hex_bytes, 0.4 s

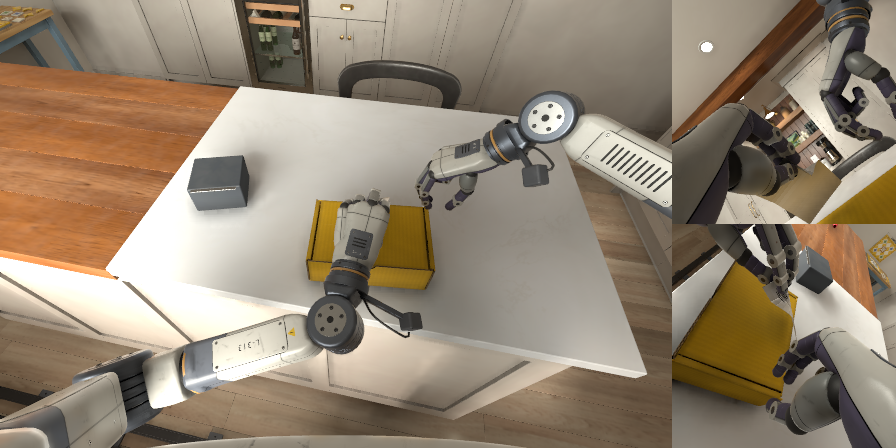R 198 456 409, 0 100 0, -96 0 27, 23, tips 15 28 124, 24 66 125, 6 66 125, -10 40 66, -22 39 60. L 70 425 372, 17 42 89, -20 90 -39, 0, tips 15 -41 124, 24 -51 125, 6 -50 125, -10 -42 58, -22 -41 53. Base. Head 0 52. Camera 593, 0 79 62, 100 0 0

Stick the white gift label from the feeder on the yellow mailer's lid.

800800800800800800C1080080080080080080080080080080080080080080080080386281986E907A75FFF800800800800800800800800800800800800800800800800800800800800
